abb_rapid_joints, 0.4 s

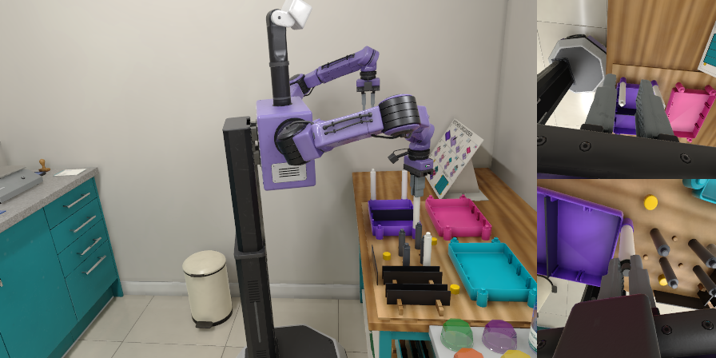R joints 113 32 59 104 -52 -80 72, 476 -110 1007, 0 -1 -100, 26 -97 0, 11. L joints 134 72 69 106 -20 -136 -21, 439 360 1220, 0 0 -100, 96 -28 0, 25. Torso joints 835. Base. Camera -27 -1362 1550, 0 94 -33, 100 -4 -9
T_ROB_R: MoveAbsJ [112.5,31.9,58.6,104.4,-52.1,-80.4,72.3], vmax, fine, tool0;
T_ROB_R: g_MoveTo 10.7;
T_ROB_L: MoveAbsJ [133.9,72.1,69.2,105.7,-20.4,-136.2,-20.9], vmax, fine, tool0;
T_ROB_L: g_MoveTo 24.7;
Set_torso [834.5];
Set_base [0.0,0.0,0.0];

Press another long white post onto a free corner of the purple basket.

T_ROB_R: MoveAbsJ [111.9,32.0,58.5,104.1,-52.4,-79.8,71.7], vmax, fine, tool0;
T_ROB_R: g_MoveTo 24.7;
T_ROB_L: MoveAbsJ [133.9,72.2,69.2,105.8,-20.4,-136.2,-21.0], vmax, fine, tool0;
Set_base [-0.1,0.0,0.0];
